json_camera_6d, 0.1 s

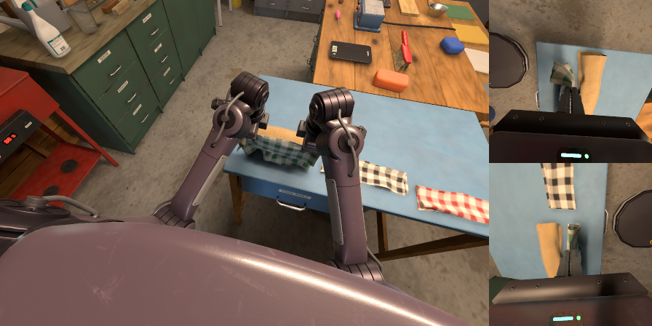R 189 -52 602, 7 29 95, -26 93 -27, 2. L 26 -92 628, 7 29 95, 26 -93 27, 2. Base. Camera 1517, 0 -52 -86
{"right": {"position": [0.189, -0.052, 0.602], "rotation": [0.962, 0.233, -0.139, -0.263, 0.927, -0.268], "gripper": 0.002}, "left": {"position": [0.026, -0.092, 0.628], "rotation": [-0.963, -0.231, 0.140, 0.262, -0.927, 0.267], "gripper": 0.002}, "base": [0.000, 0.000, 0.000]}

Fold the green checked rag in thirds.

{"right": {"position": [0.186, -0.036, 0.610], "rotation": [0.962, 0.231, -0.143, -0.263, 0.922, -0.285], "gripper": 0.000}, "left": {"position": [0.023, -0.076, 0.635], "rotation": [-0.963, -0.229, 0.144, 0.262, -0.922, 0.284], "gripper": 0.000}, "base": [0.000, 0.000, 0.000]}
